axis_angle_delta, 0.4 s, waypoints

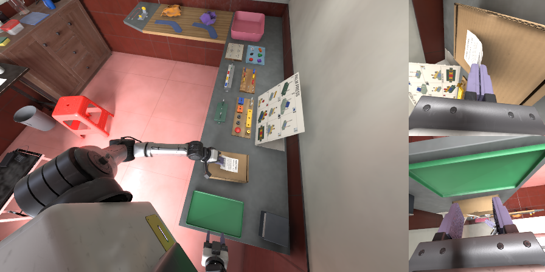R 136 -97 896, 48 39 -79, -63 77 0, 50. L 397 127 903, 48 -60 -64, -41 50 -77, 0. Base. Camera 201 45 1630, 29 31 -90, 74 -67 0

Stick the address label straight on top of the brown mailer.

right position: 0.0 0.0 0.0; rotation: -0.59 -0.69 -0.42 0.1
left position: -0.3 0.3 -2.0; rotation: 0.66 0.75 0.00 0.1; gripper: 0.0
base: 0.0 0.0 0.0
